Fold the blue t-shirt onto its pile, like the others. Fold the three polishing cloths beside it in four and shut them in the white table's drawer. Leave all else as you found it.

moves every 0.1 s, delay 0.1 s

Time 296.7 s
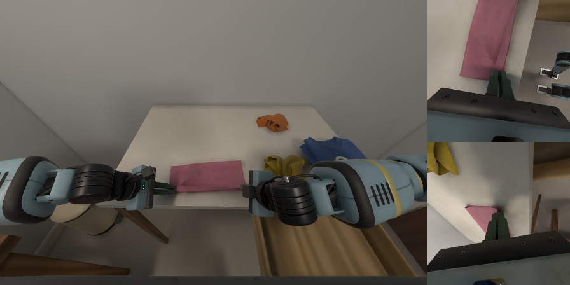C546 R523619309476582552493552415008e612558284 L464617309556576532507534406012e364553263 E500546

hold
hold
hold
hold
R500499495 L499498496
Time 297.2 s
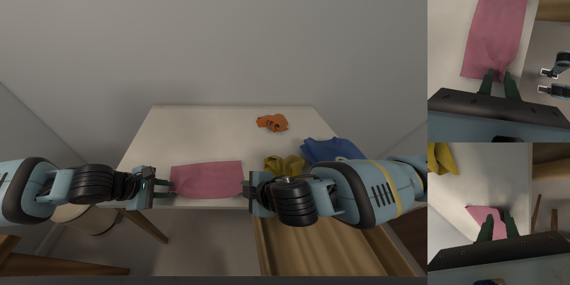C546 R523619309476582552493552415024e612558284 L464617309556576532507534406023e364554262 E500546

R500497490500500500506 L497496493500501500506
R501494490498498498500 L495494493502503503500
R501492493495495497509 L495491494503506507510
R503487496493494496500 L495488495504509509500
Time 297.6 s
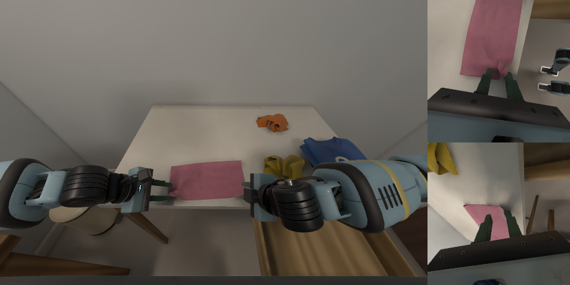C546 R523617305476583550496550414033e612558285 L462615306554578532503536407034e363554260 E500546

R504483498492494495505 L496487497505510510504
R505480498491493494500e502472500 L496485498505510510500
R505479498492493495500e503474498 L495484498504509509500
R505482499494495497500e504481496 L496486498503507507500
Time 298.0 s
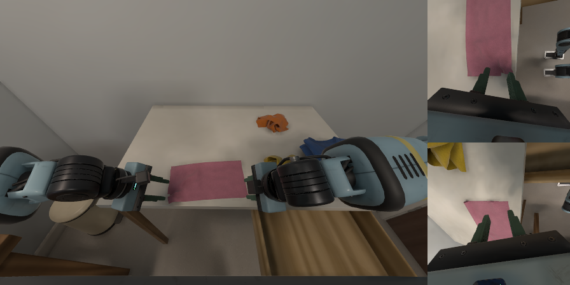C546 R525610304478590537509539408038e614548284 L460609305547583530484541410038e363549261 E500546

R504488499496497497500 L498490499503505505500
R502494500 L499495500
R500498501499499500500 L499499500500501501500
hold
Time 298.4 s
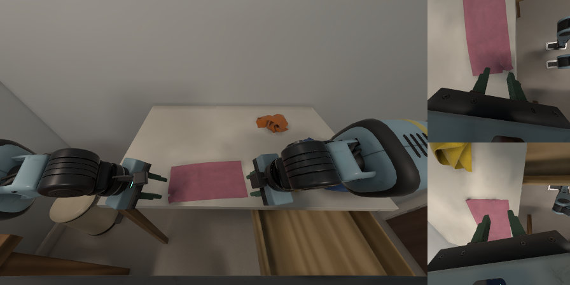C546 R527606304480593531514534407038e614542284 L459606304543585530476543413038e364546262 E500546

R500500500
R500500500500500500503 L501500501500500500503
R499498504499497499500 L503499501501502502500
R498496509499493498503 L505498501502504504505
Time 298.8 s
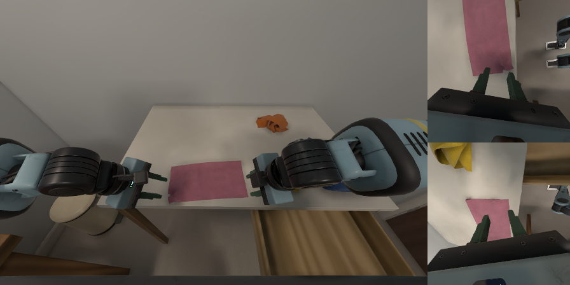C546 R527605305479593530515533407042e615542283 L459606304543585530475543413041e364546262 E500546

R496494514498488498500 L508496502503507506500
R495493517497485498503 L511496502504510508503
R494493519497484498500 L512497502505511509500
R493494519498483498500 L512498503505511509500
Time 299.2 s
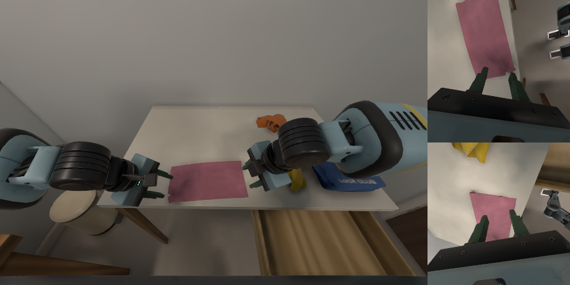C546 R525603311477595523533529410046e613540284 L463604305537588529460544420046e368543268 E500546

R492496517498483497500 L511498503505510509500
R492497516497483497505 L511498503505510509505e518488519
R491498515497483497500e485497510 L512499503505511509500
R491498515498484497500e484496510 L512499503505511509500
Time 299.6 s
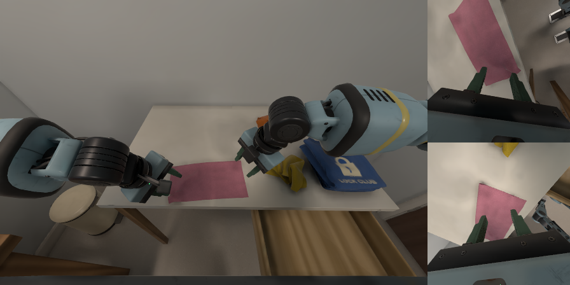C546 R521601318476596512557524421051e609539288 L468603306530590531441543431051e376539277 E500546

R490498514498484497500 L512499503505510509500
R489499512497483498504 L512500503504510509504
R489500510497483498500 L513500504504510509500
R489501510496484497500 L513501504503510508500
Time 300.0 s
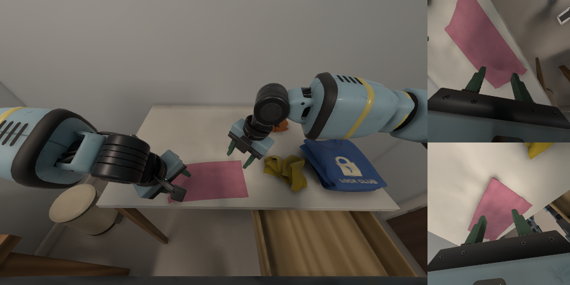C546 R516600324478598502576518437055e601538292 L474602308522592533426538445055e386535285 E500546

R488502510495484497500 L513501504502510508500
R486503509495484498500 L513502504501510509500
R485505508495484498500 L513504504501510509500e525490512
R484507508495485498503e469503510 L513505504501510509503
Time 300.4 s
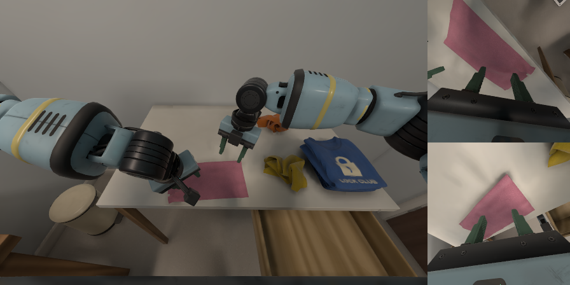C546 R511601328483598490590511457055e590541297 L480603309514593533414528458055e396532291 E500546

R483508508494485497500 L513505504501510509500
R482510508494484497500 L513507504501510508500
R480513507495484498500 L513509505501510508500
R480512506495484498500 L514508506501510509500
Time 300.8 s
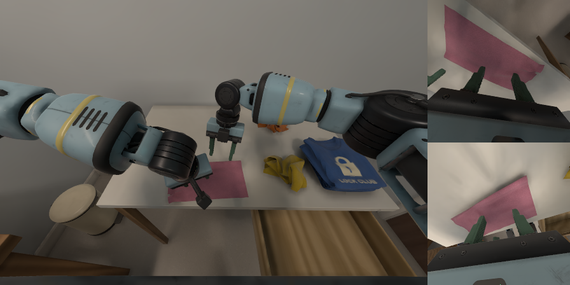C546 R503605332491597477598505479058e575544301 L486606312507594533405516473058e408530296 E500546

R479513504494484498500 L514508505501510509500
R479514504495485498500 L513509505501510508500
R482512503496488498500 L510508504501508507500
R487509502497492498500 L507506503501505505500
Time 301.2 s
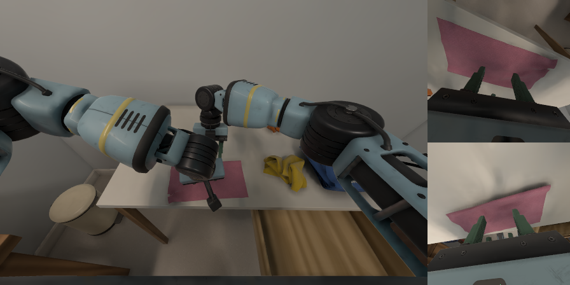C546 R494611333500595468600501502058e556549302 L491610314499594533401503487058e419530299 E500546

R494505501499496499500 L504503501501503502500
hold
L501500500500500500500
hold
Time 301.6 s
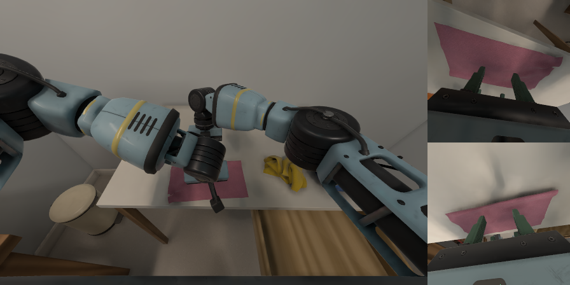C546 R491613334503594466600500508058e547552301 L493611314497594535400500491058e423531300 E500546

L500500500
hold
hold
R500500501
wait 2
